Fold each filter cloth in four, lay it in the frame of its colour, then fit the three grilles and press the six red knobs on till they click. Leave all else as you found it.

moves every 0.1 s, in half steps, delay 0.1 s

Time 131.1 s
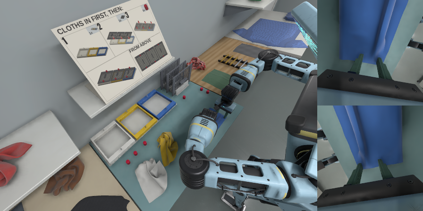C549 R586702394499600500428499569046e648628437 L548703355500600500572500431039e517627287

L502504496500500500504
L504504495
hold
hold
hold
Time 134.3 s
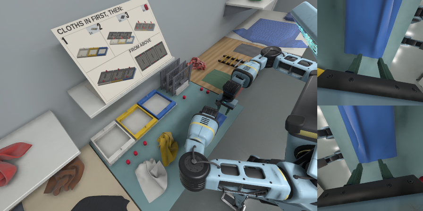C549 R587692396500600500428500569046e651623439 L546694353500600499572500431046e516623283

R501458521e510470505 L479458501
R500458523e513470506 L479458501
R501460521e513476506 L479458501
R502464518e513482506 L483464499
R501470516e509486504 L486472500
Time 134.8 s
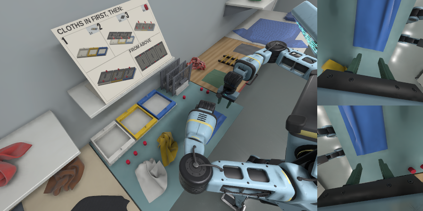C549 R588681402500600500428500569049e654616441 L541682353500600499572499431049e516617281

R500480512e507488503 L490482499
R500490504 L494490499
R501496502 L497496499
hold
L500500500
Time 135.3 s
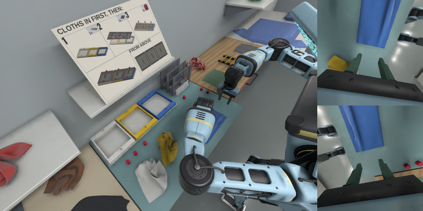C549 R588677404500600501428500569049e655614441 L539679353500600499572499431049e516616280

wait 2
L501500502
L501500502500498500500
R504500502 L505502504500494500500
R508498505 L507502507501488502500e501494509
R514496508 L512502511501480502500e501494513
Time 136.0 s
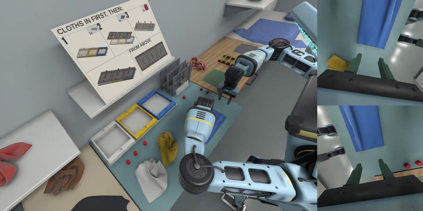C549 R589677404500600501428500569049e656614441 L540679354500600499575500434049e516616281

R518494510 L516502514500472500500e503498520
R521494511 L518504517500468500500
R521494511 L519504519500466500500
R521492511 L519504519500464500500
R521492511498500501500 L519504519501464502500
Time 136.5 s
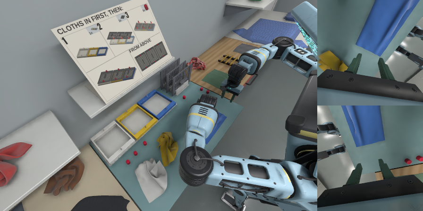C549 R594676407500600501428500569049e660614443 L544680358500600499590499457049e516616286

R521494511 L519504519501466502500
R521494511 L519502519500466500500
R521492511 L519502519500464500500
R522492512 L519504519501464502497
R522494512 L519504519501466502500e506496525
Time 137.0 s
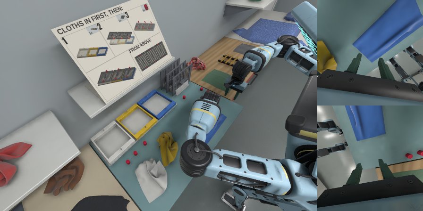C549 R599674410500600500428500569049e667613445 L549681363500600499599500489047e518617292

R522494510 L519504519500466500500
R522492510 L521504518500464500500
R522492512499502498497 L521504518503464501500
R522492512 L519504519503466501500
R521492511500500500500 L519502519500466500500
